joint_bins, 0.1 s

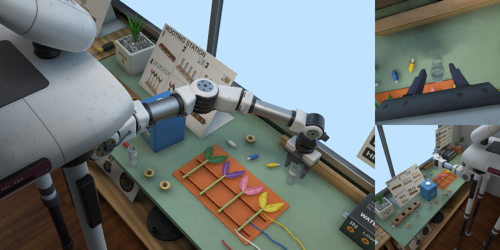R joints 2 86 96 56 90 82 122, 816 -331 75, 0 0 -100, 0 -100 0, 56. Torso joints 675. Base. Camera -75 -647 1156, 49 48 -72, 74 -67 6

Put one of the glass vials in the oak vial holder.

127 127 128 129 128 127 128 38 128 128 128 128
